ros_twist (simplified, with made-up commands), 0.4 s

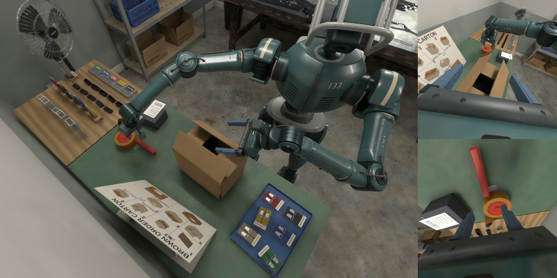R 491 -659 1007, -5 -33 -94, 99 -13 0, 59. L 447 -197 1242, 10 -89 -44, -99 -11 1, 105. Base. Camera 791 -53 1830, -45 -27 -85, -48 88 -3

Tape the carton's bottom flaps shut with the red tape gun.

right_twist: {linear: {x: 0.013, y: 0.013, z: -0.089}, angular: {x: 0.00, y: 0.00, z: 0.00}}
right_gripper: {position: 0.059}
left_twist: {linear: {x: 0.008, y: 0.016, z: -0.089}, angular: {x: 0.00, y: 0.00, z: 0.02}}
left_gripper: {position: 0.105}
cmd_vel: {linear: {x: 0.000, y: -0.001}, angular: {z: 0.000}}
